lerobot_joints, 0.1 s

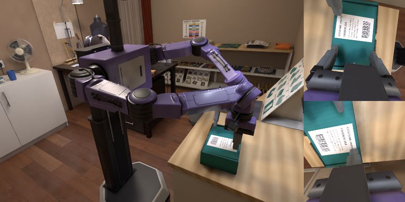R joints 83 7 98 49 -64 -111 -16, 632 -56 95, -1 0 -100, 100 5 -1, 0. L joints 101 33 63 83 -32 -56 -47, 573 56 93, 2 -56 -82, -100 1 -3, 85. Torso joints 719. Base. Camera 678 -673 573, -50 75 -44, 85 53 -7
{"right_j1.pos": 83.2, "right_j2.pos": 7.0, "right_j3.pos": 98.2, "right_j4.pos": 48.7, "right_j5.pos": -63.8, "right_j6.pos": -111.3, "right_j7.pos": -15.6, "right_grip.pos": 0, "left_j1.pos": 101.1, "left_j2.pos": 32.9, "left_j3.pos": 63.0, "left_j4.pos": 83.0, "left_j5.pos": -31.8, "left_j6.pos": -56.2, "left_j7.pos": -46.9, "left_grip.pos": 91, "t1.pos": 719.4, "forward.pos": 0.0, "left.pos": 0.0, "turn_left.pos": 0.0}

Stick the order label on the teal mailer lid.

{"right_j1.pos": 85.2, "right_j2.pos": 13.8, "right_j3.pos": 98.5, "right_j4.pos": 57.5, "right_j5.pos": -58.6, "right_j6.pos": -113.4, "right_j7.pos": -8.2, "right_grip.pos": 16, "left_j1.pos": 108.5, "left_j2.pos": 34.5, "left_j3.pos": 59.0, "left_j4.pos": 87.5, "left_j5.pos": -32.3, "left_j6.pos": -57.7, "left_j7.pos": -36.6, "left_grip.pos": 91, "t1.pos": 719.9, "forward.pos": -0.1, "left.pos": 0.0, "turn_left.pos": 0.0}
